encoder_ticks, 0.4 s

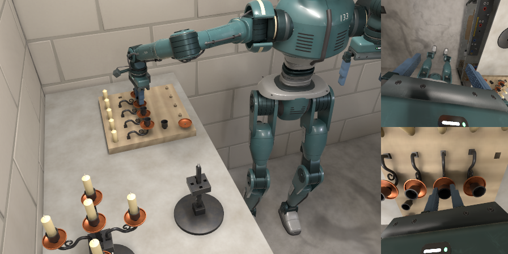R joints 102 53 106 96 89 62 -81, 2 -668 961, 1 -7 -100, -92 -38 2, 27. L joints 117 13 -89 85 -64 99 -105, 417 -4 1257, 0 0 -100, 0 -100 0, 110. Torso joints 494. Base. Camera 1214 -563 1780, -77 7 -63, 10 99 -2
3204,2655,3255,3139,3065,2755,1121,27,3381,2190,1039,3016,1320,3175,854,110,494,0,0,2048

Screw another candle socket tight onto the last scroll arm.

3199,2659,3258,3127,3050,2759,1728,0,3381,2190,1039,3016,1320,3175,854,110,494,0,0,2048
